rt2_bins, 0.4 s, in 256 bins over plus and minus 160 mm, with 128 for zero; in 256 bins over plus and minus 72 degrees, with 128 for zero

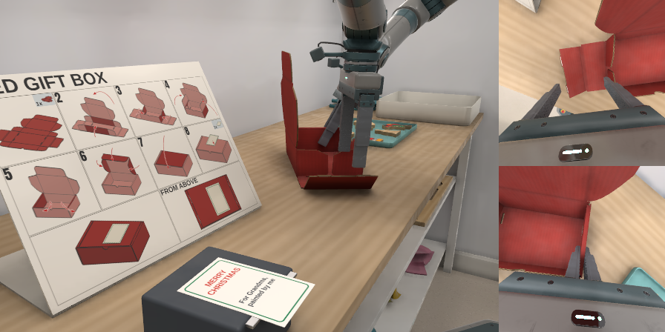R 595 -118 35, 41 19 -89, 43 -90 1, 9. L 463 162 82, 3 1 -100, 44 -90 1, 109. Base. Camera 299 1039 315, 39 -87 -29, -91 -41 0

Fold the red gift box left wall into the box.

0 128 128 128 128 128 128 255 128 130 94 128 127 128 38 128 128 128
